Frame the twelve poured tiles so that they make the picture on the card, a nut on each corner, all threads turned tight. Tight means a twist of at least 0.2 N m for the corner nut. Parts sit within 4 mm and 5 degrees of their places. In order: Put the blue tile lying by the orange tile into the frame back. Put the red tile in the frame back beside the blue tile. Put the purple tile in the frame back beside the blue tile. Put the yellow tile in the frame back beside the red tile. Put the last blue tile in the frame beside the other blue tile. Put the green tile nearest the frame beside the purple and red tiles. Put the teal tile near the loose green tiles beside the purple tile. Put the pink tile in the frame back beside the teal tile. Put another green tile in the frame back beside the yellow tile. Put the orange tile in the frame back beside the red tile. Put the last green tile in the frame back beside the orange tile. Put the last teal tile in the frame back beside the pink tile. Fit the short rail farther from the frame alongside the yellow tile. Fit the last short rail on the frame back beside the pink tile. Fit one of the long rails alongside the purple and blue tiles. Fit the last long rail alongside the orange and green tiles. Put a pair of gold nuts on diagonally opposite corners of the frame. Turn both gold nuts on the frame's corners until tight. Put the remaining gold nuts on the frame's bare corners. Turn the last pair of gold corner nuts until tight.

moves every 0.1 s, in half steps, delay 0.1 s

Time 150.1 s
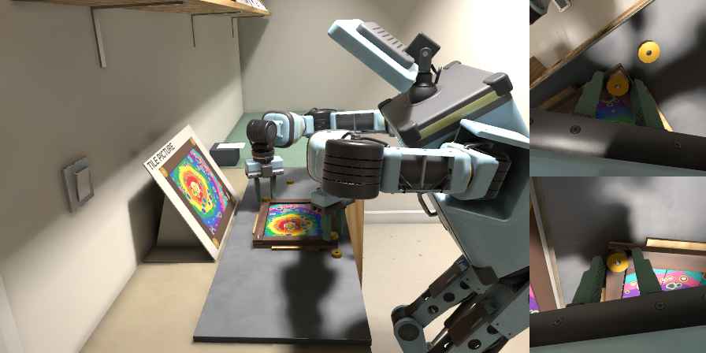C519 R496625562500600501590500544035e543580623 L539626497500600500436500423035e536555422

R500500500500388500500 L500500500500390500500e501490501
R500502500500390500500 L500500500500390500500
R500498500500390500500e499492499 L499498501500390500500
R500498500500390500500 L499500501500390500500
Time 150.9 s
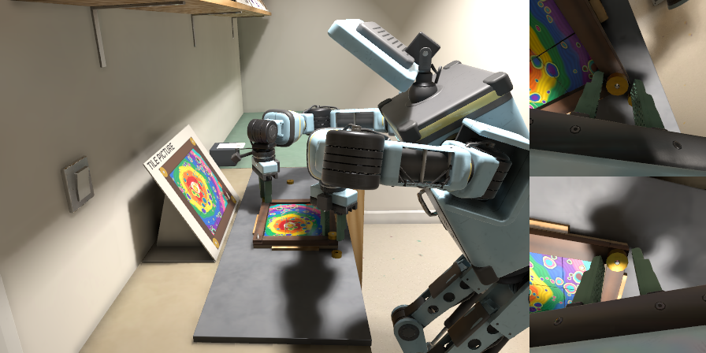C519 R496625562499600502456498590035e543579623 L539626497500600500577500436035e537552423

R499500501500390500500 L500500500500390500500
R499500499500390500500 L500500500500390500500e502490504
R500500500500390500500 L500500500500390500500
R500498500500390500500e500492500 L500500500500388500500e503486503
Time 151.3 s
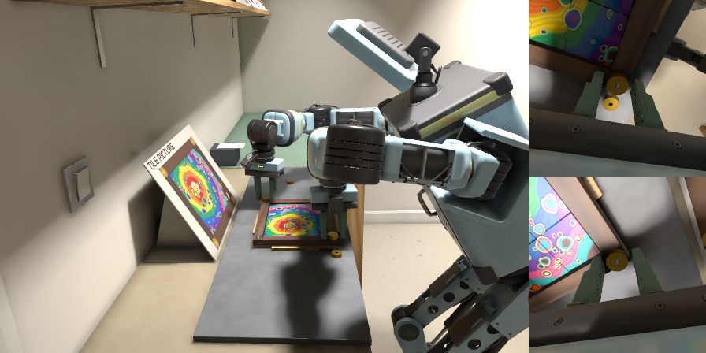C519 R496625562499600502402499518035e543578623 L539626497500600500597500524035e537549423

R500500500500390500500 L500500500500388500500
R500500500500388500500 L500500500500390500500
R500502500500388500500 L500500500500390500500e503488503
R500500500500390500500e499494499 L500500500500390500500
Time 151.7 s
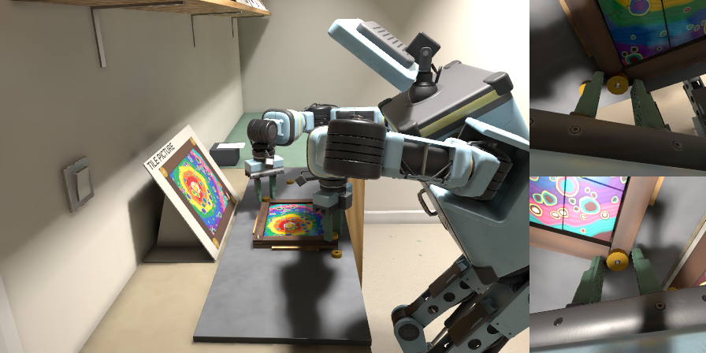C519 R496625562499600502415500447035e543577623 L539626497500600500556500583035e537548424

R500500500500392500500 L500500500500392500500
R500500500500406500500 L500500500500406500500
R500500500500426500500 L499500501500424500500e502490504
R500500500500456500500 L500500500499456501500
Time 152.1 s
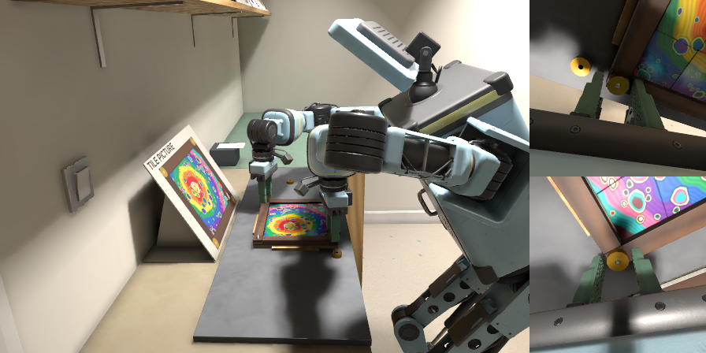C519 R496625562499600501473501404035e543577623 L539626497500600500485500599035e538545424

L500500500
R500500500 L500500500500498500500
R500500500500500500477 L500500500500500500477
hold
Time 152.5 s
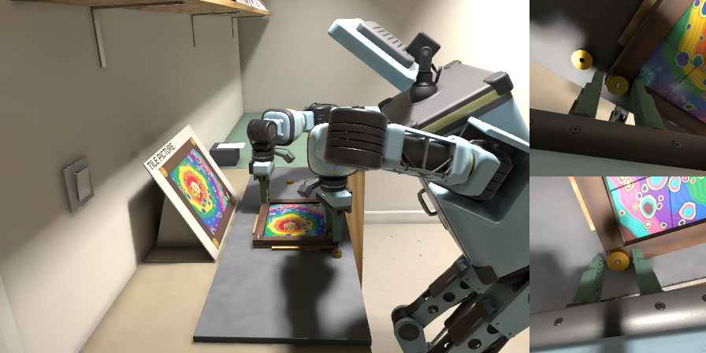C519 R496625562499600501486501401027e543577623 L539626497500600500472500596027e538544425

hold
R500500500
R500500500500506500500 L500500500500504500500
R500500500500526500500 L500500500500528500500
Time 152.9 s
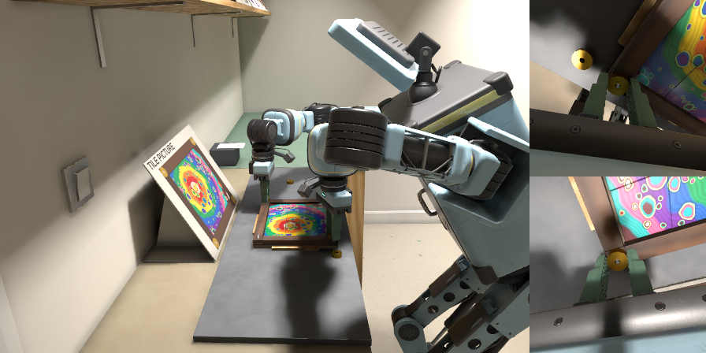C519 R496625562499600501484501401024e543577623 L539626498500600500474500596024e538544425

R500500500500550500500e499496499 L500500500500556500500
R500500500500578500500 L500500500500582500500
R500500500500600500500 L500500500500600500500e498510496
R500500500500608500500 L500500500500608500500
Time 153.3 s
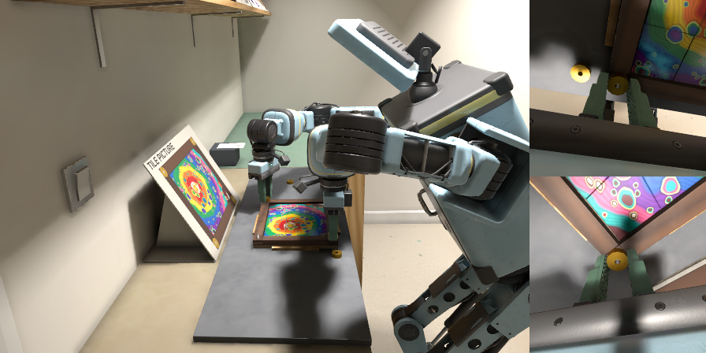C519 R496625562499600501443501418024e543577623 L539626498499600500520500598024e538546425

R500500500500610500500e499498499 L500500500500610500500e498510496
R500500500500612500500 L500500500500610500500
R500500500500612500500 L500500500499610499500e497510497
R500500500500610500500 L500500500499612499500
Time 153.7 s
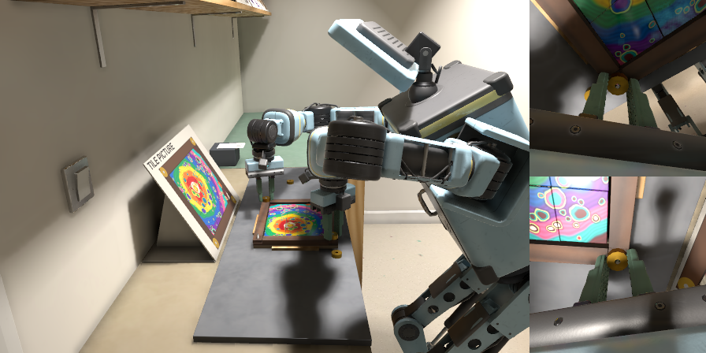C519 R496625562499600502400499497024e543577624 L539626498500600500591500542024e537549423

R499500499500610500500 L500500500500612500500e500504497
R499500499500610500500e499500499 L500500500500610500500
R499500499500610500500 L500500500500610500500
R497500500500612500500 L500500500500612500500
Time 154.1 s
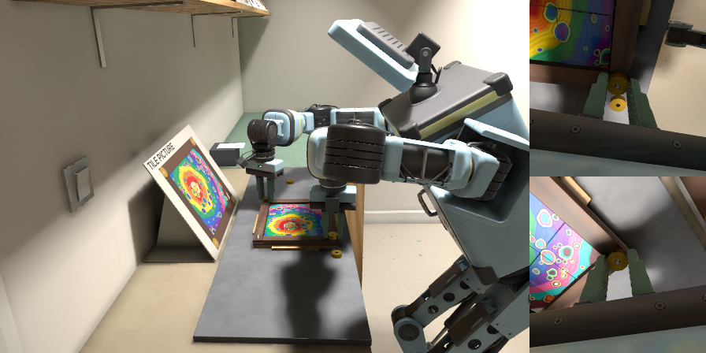C519 R496625562500600502423499564024e543578623 L539626498500600500596500471024e537550423

R497500500500612500500e500502497 L500500500500612500500e500508497
R497500500500612500500 L500500500500610500500
R497500500501610501500 L500500500500610500500
R499500501501610501500e500502500 L501500499499610499500e500506497
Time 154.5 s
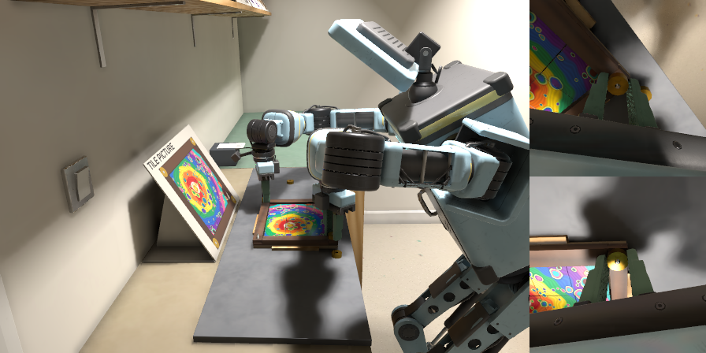C519 R496625562500600502507498600024e543579623 L539626498500600500533501406024e537553422

R499500501501612501500 L501500499499610499500
R499500501501612501500 L501500499499612499500e499506499
R499500501501610501500 L501500499499612499500
R499500501501610501500e500502500 L501500499500610500500e499504499
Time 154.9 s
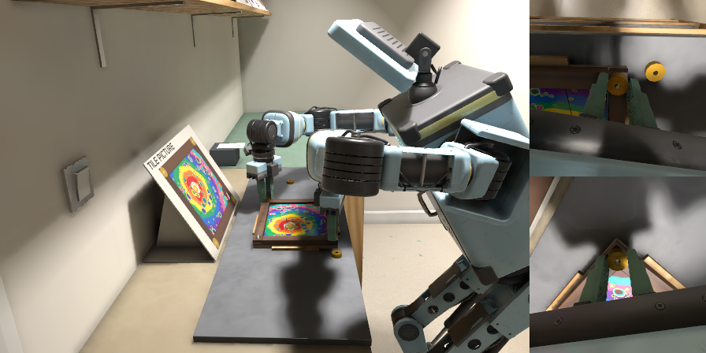C519 R496625562500600501578499562024e543580623 L539626498500600501452500412024e536555422

R499500501501608501500 L501500499500608500500
R500500503500590500500 L501500499499592499500
R500500503500568500500 L499500499497570500500
R500500500500538500500 L500500500500542500500
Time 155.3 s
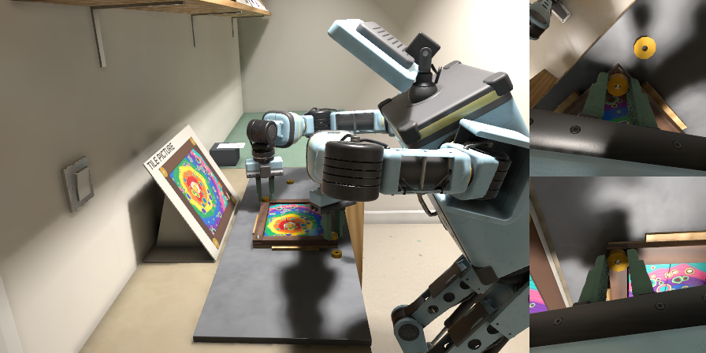C519 R496625562500600501600500506025e543581623 L539626497500600500410500456025e536556421

R500500500500514500500 L500500500
hold
hold
R500500500500502500510 L500500500500502500510
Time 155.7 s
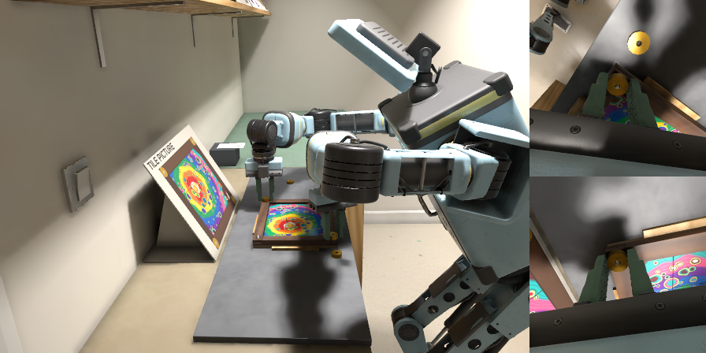C519 R496625562500600501600500496024e543582623 L539626497500600500406500467025e536557421

hold
R500500500500500500500
hold
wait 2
R501492501500496500500 L500490500500496500500e503486503
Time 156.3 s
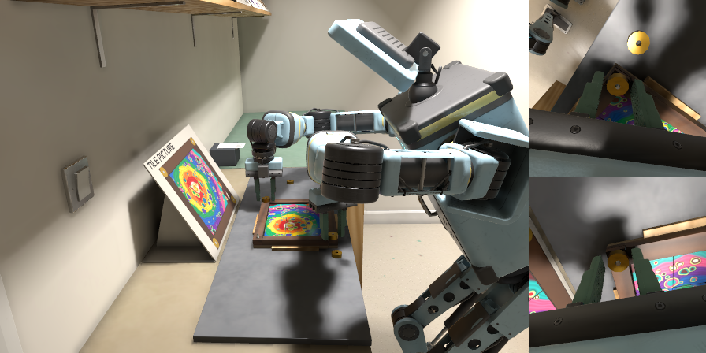C519 R496625562500600501600500495035e543582623 L539626497500600500405500468035e536557421

R502478504500488500500 L500474500500488500500
R503474511500472500500e502482507 L500470497500472500500
R508482521500452500500e508482518 L500480494500450500500
R511492527500436500500e514490526 L500492494500434500500
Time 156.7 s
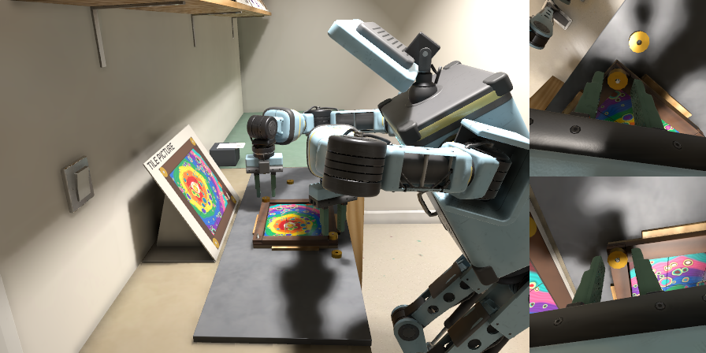C519 R497621564500600502599500511035e544579625 L539621497500600500412500453035e538552421

R512500531500428500500e515498528 L501498496500426500500
R512500534500424500500e518496531 L500500494500422500500
R514500532500422500500 L501500493500420500500
R514498532500420500500 L501500493500418500500
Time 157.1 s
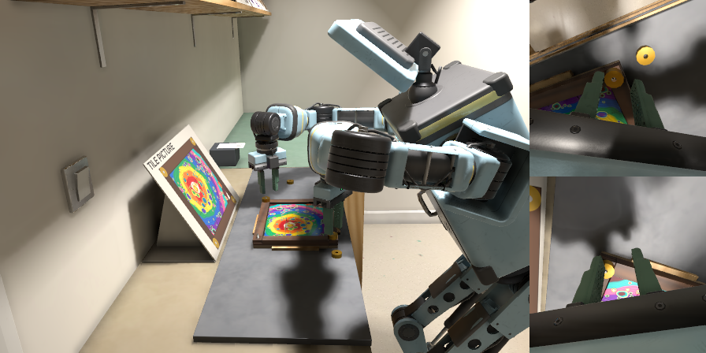C519 R499621571499600502579499561035e548578632 L539621496500600500450500413035e539551420

R514500532501420499500 L500500494500420500500e504494498
R512500534501422499500 L500500494500420500500
R514500532499422499500 L501500493500420500500e507488496
R514500532499422499500 L500500492500420500500
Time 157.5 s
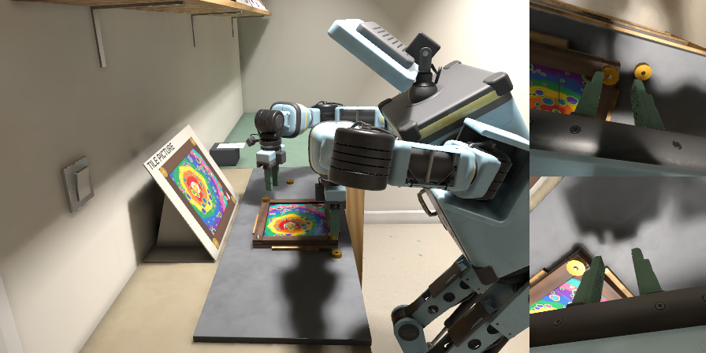C519 R502620578500600502531498595035e552578637 L540621494500600500509500400035e540549419

R514500532500422500500 L500500494500420500500
R512500534500422500500e521494525 L500500494500420500500e506490497
R512500534500422500500e522490526 L500500494500418500500
R512500534500422500500 L501500493500418500500
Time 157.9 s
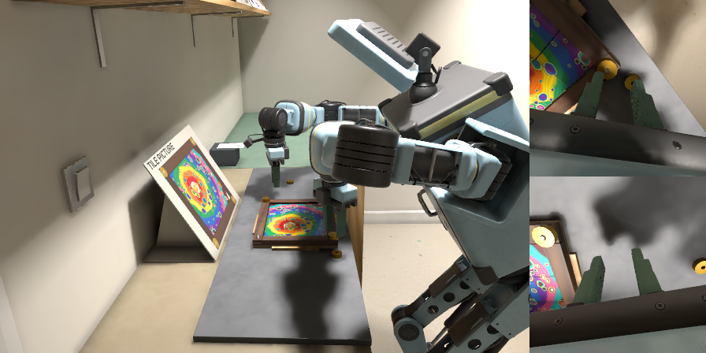C519 R505621584500600501480499598035e555578642 L540621493500600500558500419035e541548418

R514500532500420500500 L501500493500420500500
R514498532500420500500 L500500494500420500500e506488497
R514500532500422500500 L500500494500420500500
R512500534500422500500 L501500493500420500500
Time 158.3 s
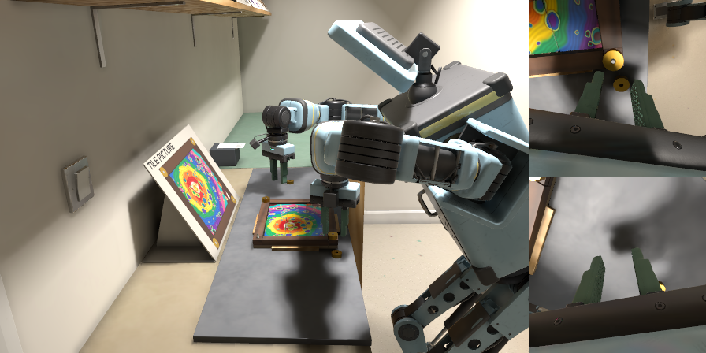C519 R507620591500600501428499570035e560577647 L540621492500600500594500467035e542546417

R512502534500422500500 L501500493500420500500e507490496
R514500532500422500500 L500500494500420500500
R514500532501422501500 L500500494500420500500
R514500532501422501500 L501500493500420500500e507490496
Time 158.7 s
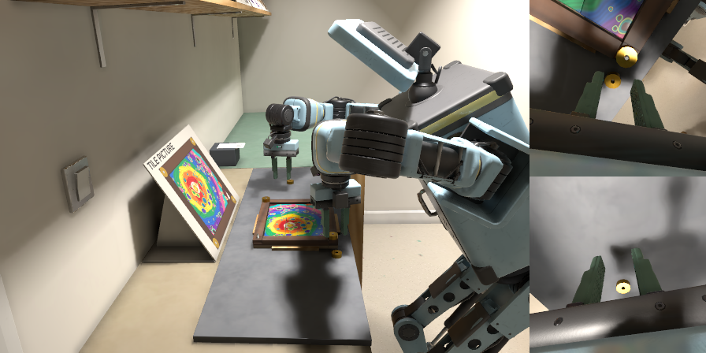C519 R510621599500600501402500518035e566577652 L540621490500600500596500527035e543544416

R514498532500422500500 L501498493500420500500
R512498534500420500500 L500500494500420500500
R512500534500420500500e525492518 L498500493500420500500e507490498
R514502532501422499500 L498500493500420500500
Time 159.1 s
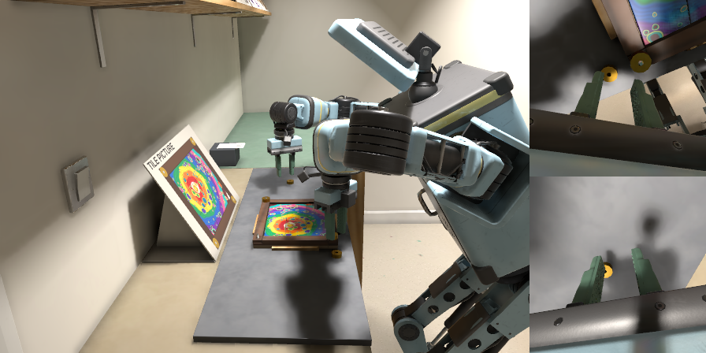C519 R513620606499600501408500460035e571577656 L540621489500600500564500577035e545543415

R514500532500422500500 L501500493500418500500e503512491
R512500531500426500500 L501500493500418500500
R509502528500434500500 L500500494500420500500
R508510521500448500500 L500500494500420500500
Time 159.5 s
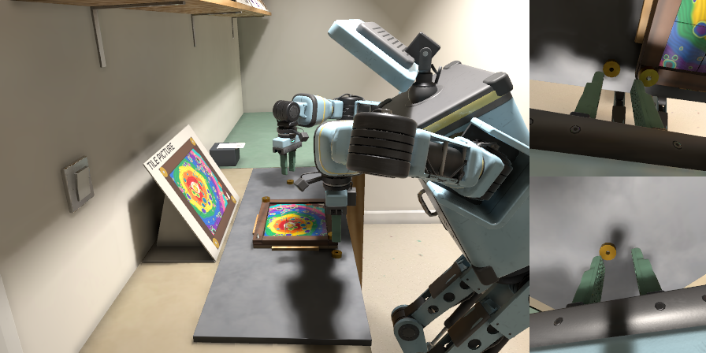C519 R516621613500600501445501416035e577577660 L540621487500600501508499600035e546544413

R506520514500468500500 L501500493500420500500
R503520506500486500500 L500502492500424500500
R501510501 L500504494499432499500e498514493
R500502500 L501510496499448499500
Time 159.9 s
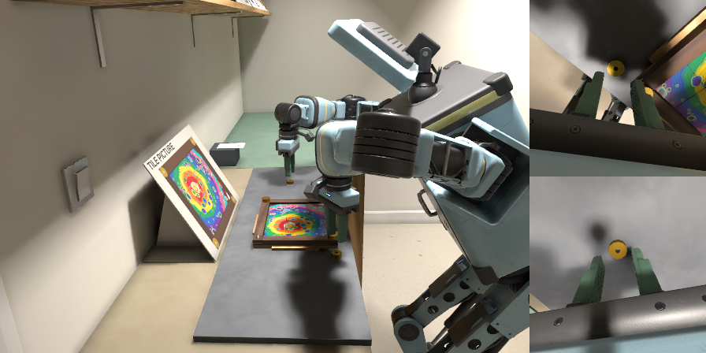C519 R517624616500600500470500405035e580578661 L540621486500600501450499587035e547543412

L500522497500468500500
L500522500500484500500
L500512500
hold
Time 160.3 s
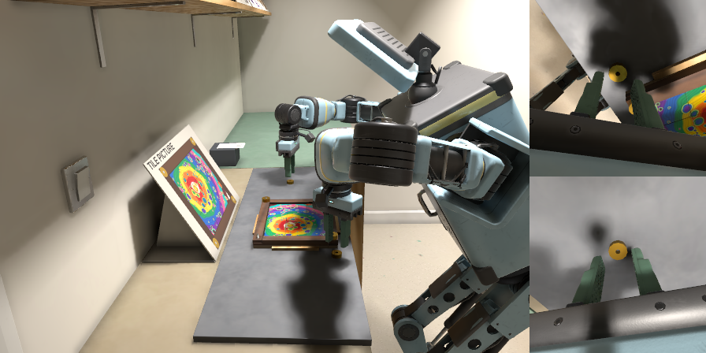C519 R517624616500600500470500405035e580578661 L540625485500600500429500570035e546547412

hold
R500518500 L500518500500496500500
R499534501501502501500 L500534500500494500500
R499536501 L500536500500496500500
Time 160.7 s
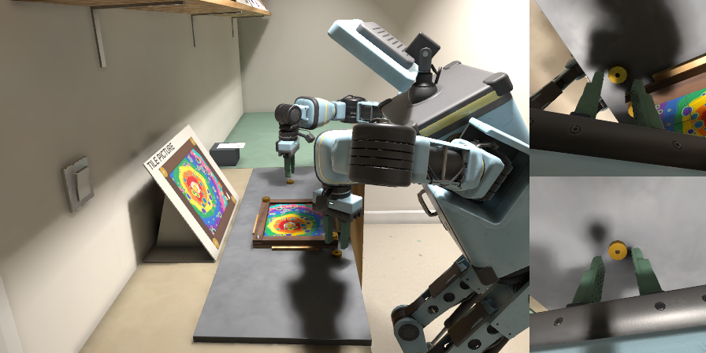C519 R517627616500600500469500405035e580579661 L540628485500600500427500568035e545549412

R500528500e500500500 L500526500
R501516499e500498500 L501514499
R500504500500500500465 L500504500500500500465
hold
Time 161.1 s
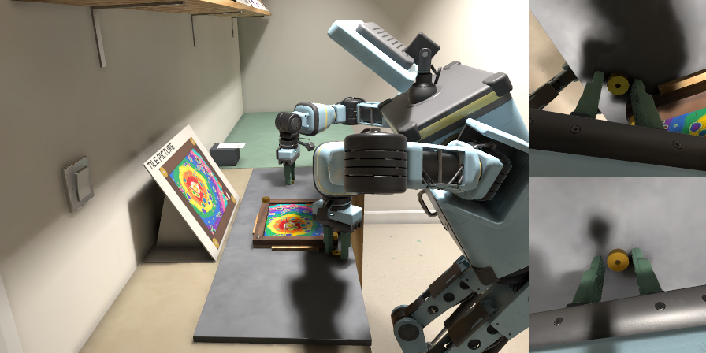C519 R517632616500600501469501405035e580580661 L540632485500600500426500568035e544551413

hold
hold
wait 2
R500496500 L500498500
R500482500 L500482500
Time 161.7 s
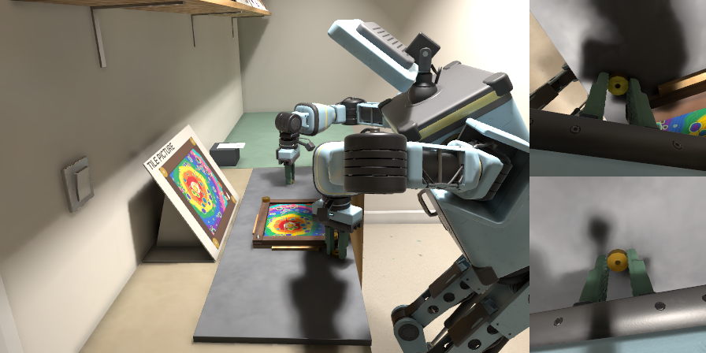C519 R517632616500600501469501405024e580580661 L540632485500600500426500568024e543551413

R501462496500498500500 L497462500500498500500
R509448481500486500500 L483444506500492500500e511468500
R519444460500472500500 L464438512500486500500e507464510
R529456434500454500500 L436452522500474500500e494474524
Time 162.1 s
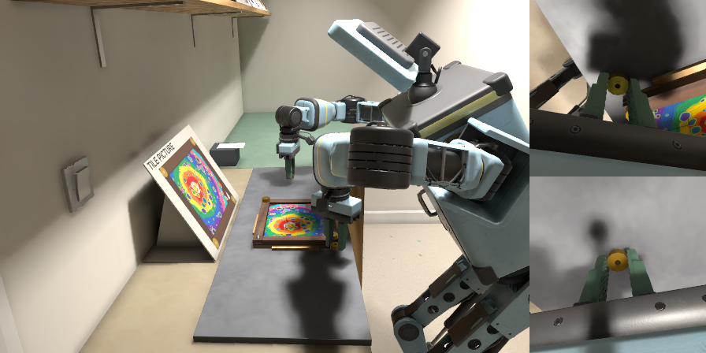C519 R518623613499600501476501403024e579576661 L537623486500600500424500564024e546545413

R538476415500438497500 L412472530500464500500e479488537
R541484404499432499500 L402482534500460500500e470494549
R541486404500432500500 L402486534500460500500e472496548
R544486404500432500500 L403484533500460503500e472498553
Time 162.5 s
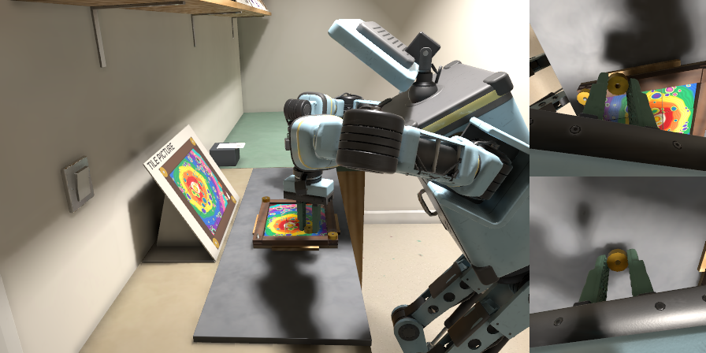C519 R525618598500600501515501401024e573575657 L521617492500600500411500546024e542543420

R544484404499430499500 L403484533500462503500e473498555
R544486404499430499500 L412486530500466500500
R544486407499432499500 L423488527500468500500
R540486414500440500500 L443490520500476503500
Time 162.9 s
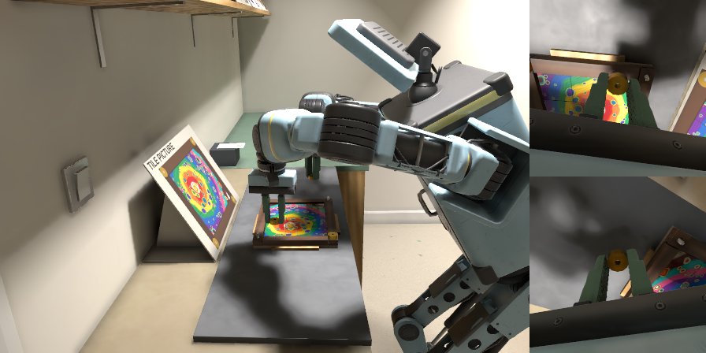C519 R535615577499600502563502422024e561575648 L500614498501600500402501519024e535543432

R534488425500448500500 L461494513500484503500
R525492444499460499500 L480496506
R519494463499472499500
R509496481500486500500
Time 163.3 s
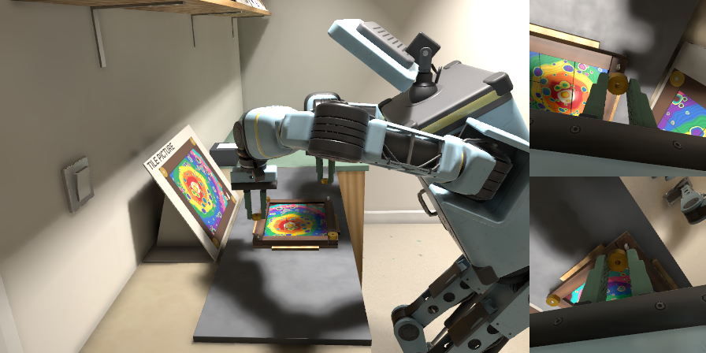C519 R543612560499600502589502455024e550574635 L491612502500600500400500506024e533544438

R503500494500496500500
Re501494501
hold
hold
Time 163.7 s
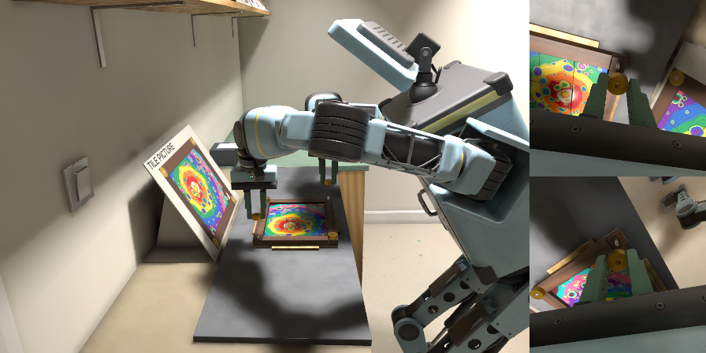C519 R544612559499600502591501459024e549573634 L491612502499600500400499506024e533544438

R499512501 L500514500
R497526503 L500526500
R499534501 L500534500
R499534501 L500536500
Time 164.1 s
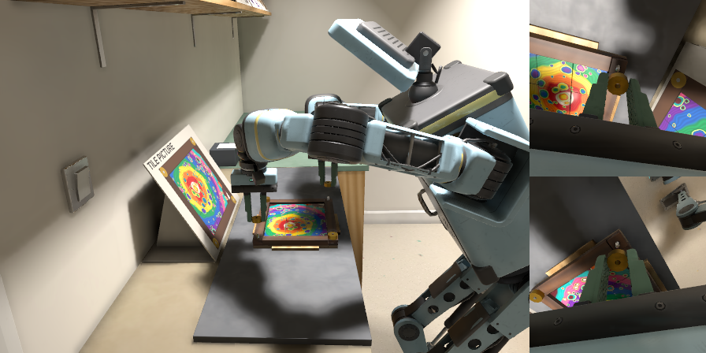C519 R544615559499600502591501458024e550575635 L491615502499600500400499506024e532545438

R500530500 L500532500
R500524500 L500524500
R500516500 L500514500
R501510501 L500510500
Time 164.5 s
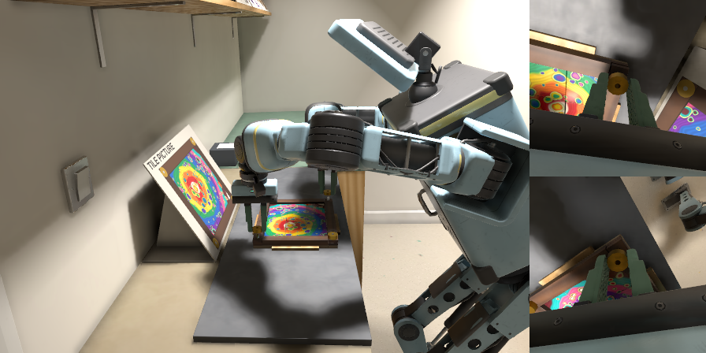C519 R544621559499600502591501458024e550579635 L491622502499600500400499506024e531548438

R500508500 L500508500
R500510500 L500510500
R500512500 L500510500
R499510501 L500510500
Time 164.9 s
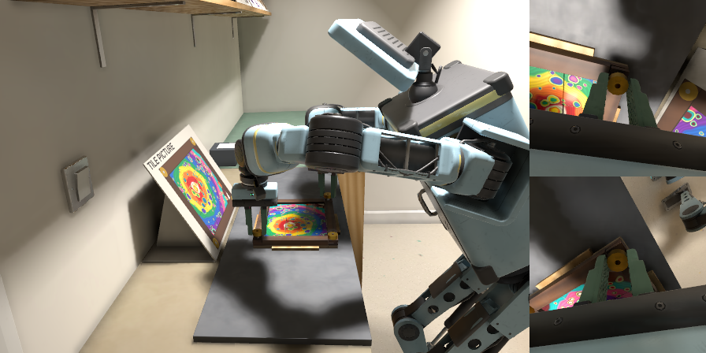C519 R544623559499600502591501458024e550580635 L491624502499600500400499506024e531549438

R499506501 L500508500
R500502500500504500500 L500504500500502500500
R500504500500524500500 L500504500500522500500
R500504500500548500500 L500504500500548500500
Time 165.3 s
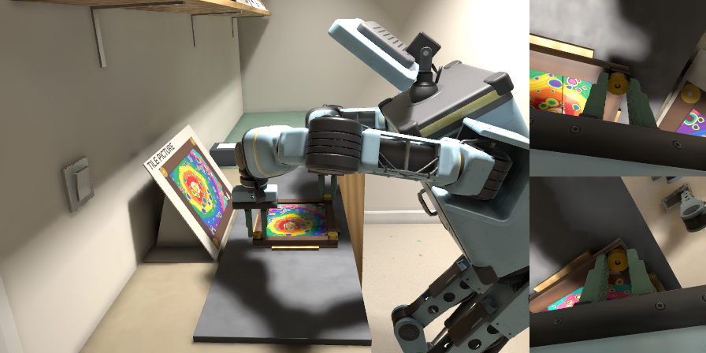C519 R544625559499600501589501455024e551581635 L491625502500600500400500508024e531550438

R500504500500576500500e500498500 L500504500500576500500
R500504500500598500500 L500504500500598500500
R500502500500610500500 L500504500500608500500e498512496
R500502500501612501500 L500504500500610500500
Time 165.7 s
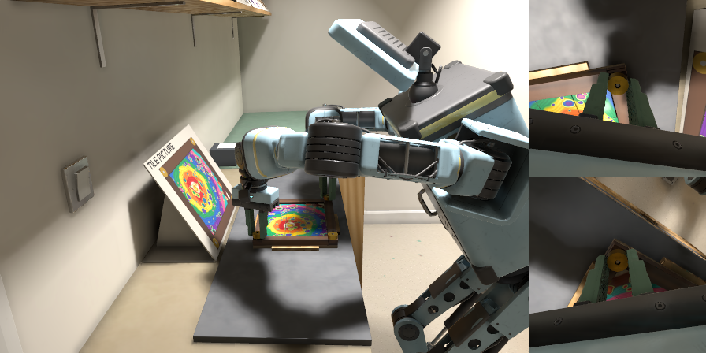C519 R544625559499600501557502418024e551581636 L491625502499600500417500555024e530552437

R500502500501612501500 L500504500500610500500
R500502500500612500500e500498500 L500504500500610500500
R500502500500612500500 L500504500500610500500
R499502501500612500500 L500504500500610500500e500506497
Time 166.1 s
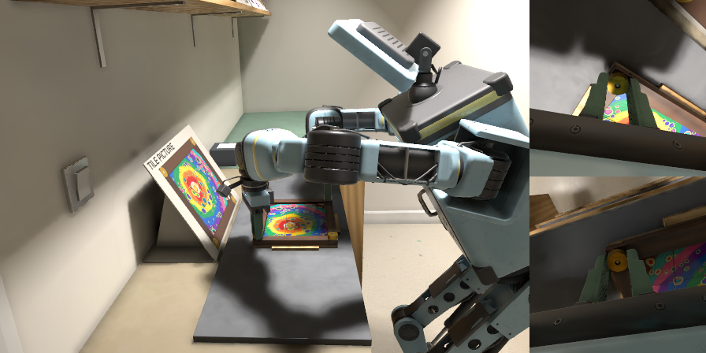C519 R544625559499600502467501406024e550581635 L491625502499600500494500600024e530556436

R499502501500610500500 L501504499500610500500
R500502500500610500500 L501504499500610500500
R500502500500610500500 L501504499500610500500
R499502501500610500500e500498497 L500504497500610500500
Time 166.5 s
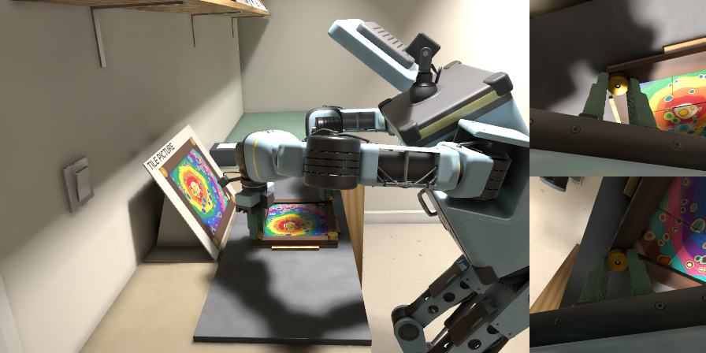C519 R544625559499600502413500451024e550582635 L491625502499600500561500579024e530557436

R499502501500612500500 L500504497499610499500
R499502501500612500500 L500504497499610499500
R499502501500610500500 L500504497500610500500e499506499
R499502501501610501500 L500504497500610500500
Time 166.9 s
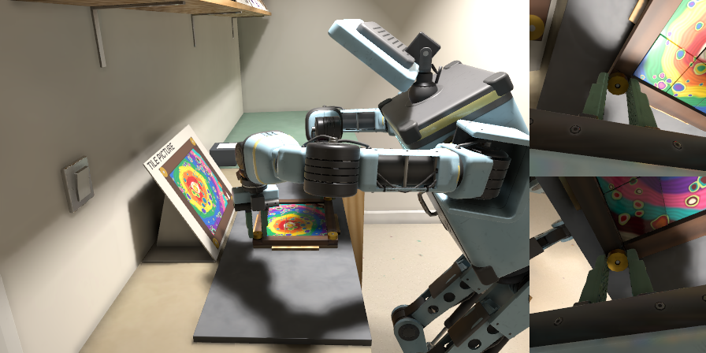C519 R544625559499600502405499532024e550582635 L491625502499600500600501510024e529560435

R499502501501610501500e500498503 L500504497499610499500
R499502501500610500500 L500504497499610499500
R500502503500612500500 L500504497500610500500
R500502503500612500500 L500504497500610500500
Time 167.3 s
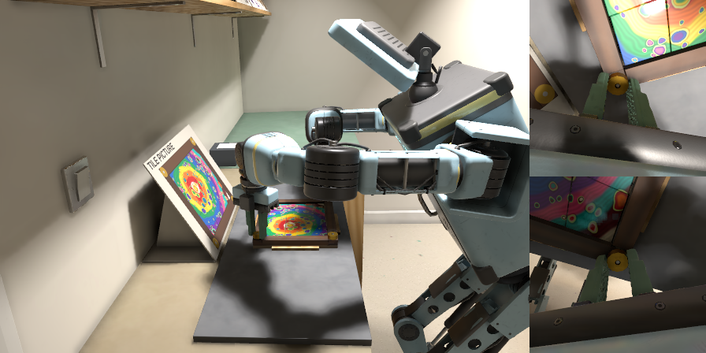C519 R544625559499600502469498595024e550582635 L491625502499600501568501426024e529562434

R499502501500610500500e500500500 L500504497499610499500e500504500
R499502501500610500500 L500504497499610499500
R500502503500610500500 L500504497500610500500
R500502503501608501500 L500504497500606500500
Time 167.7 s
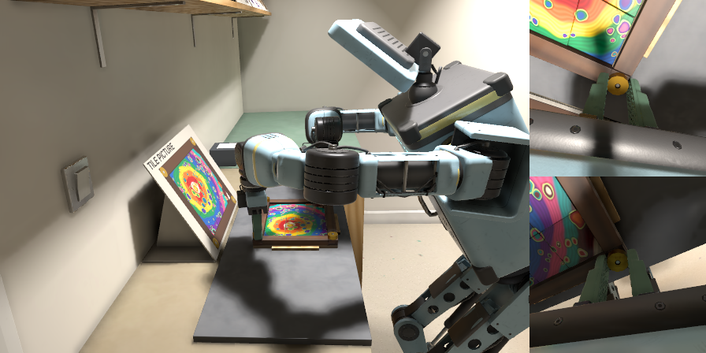C519 R544625559500600502550499587024e550583635 L491625502500600501492501400024e529564434

R501502501501588501500 L500504497499588501500
R499502501500562500500e501496501 L500504497499564501500e500498500
R499502501500534500500 L500504497499534499500
hold
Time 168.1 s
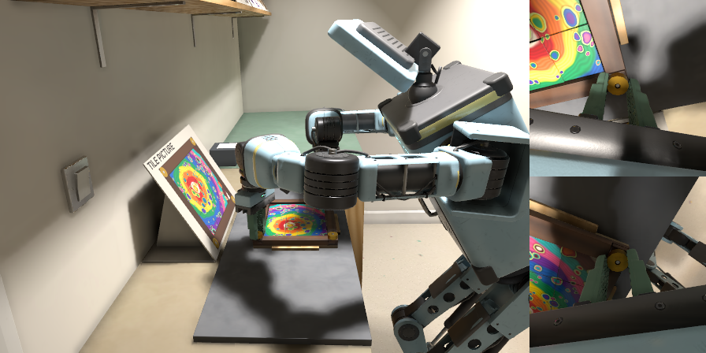C519 R544625559499600502589500545024e551583635 L491625502499600501439500420024e529564434

hold
R501502501500500500511 L500504497500500500511
hold
hold
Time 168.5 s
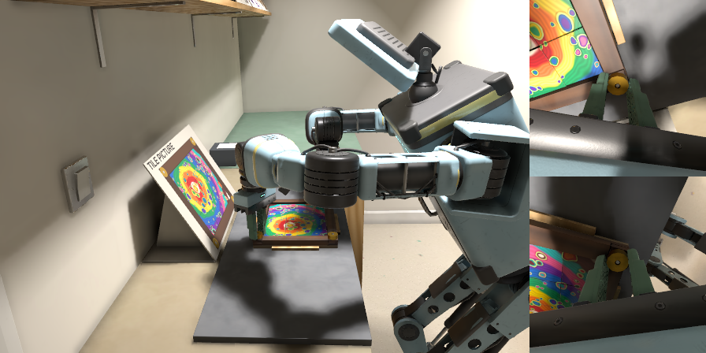C519 R544625559499600502590500543032e551583635 L491625502499600501438500421030e529564434

hold
R500500500500492500500 L500498500499496499500
R499500499500464500500 L500498500500464500500
R499500499500430500500 L499500501499430501500
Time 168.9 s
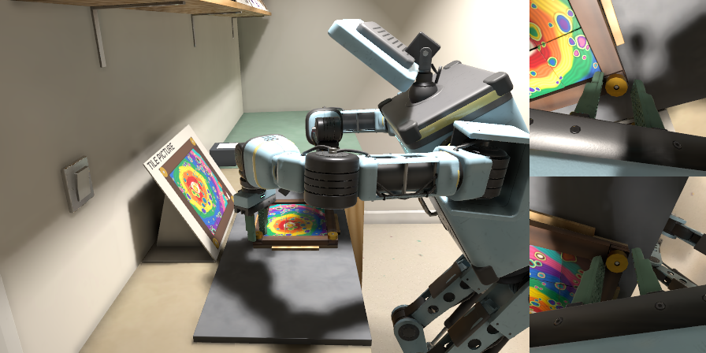C519 R544625560499600502589500545035e551583635 L491625501500600500439500421035e529564434

R500500500500406500500 L500500500499406501500
R501500501500394500500 L500500500500394500500e500490503
R500500500501390499500 L500500500500390500500
R500500500501390499500 L499500501500390500500
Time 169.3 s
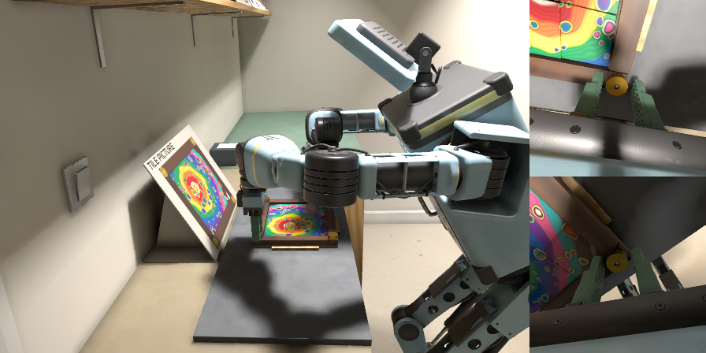C519 R544625560499600502544499590035e551583635 L491626501499600500500500400035e529563434

R500500500500390500500e500494503 L500500500500390500500
R499500501500390500500 L500500500501390501500
R500498500500390500500 L501500501501390501500e503488497
R500500500500388500500 L500500500500388500500
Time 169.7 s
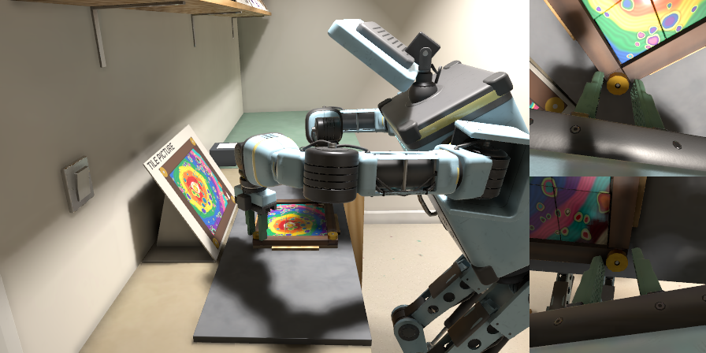C519 R544625560499600502454498589035e550582635 L491625502499600500580501440035e529561435

R500500500500388500500 L500498500500388500500
R500500500500390500500e500494500 L500500500500390500500
R500500500501390499500 L500500500500390500500
R500500500501390499500 L500500500500390500500e502484504
